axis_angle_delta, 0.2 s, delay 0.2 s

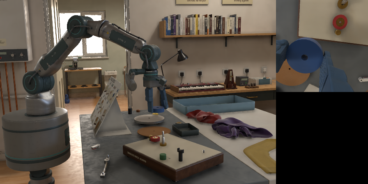R 570 -384 173, 1 0 -100, -96 -29 -1, 59. Base. Camera 309 -1601 460, 16 97 -16, 99 -17 -3

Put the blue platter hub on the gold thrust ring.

position: -1.9 -8.9 -2.6; rotation: -0.19 -0.05 -0.98 1.8; gripper: 5.3
base: 0.0 0.0 0.0
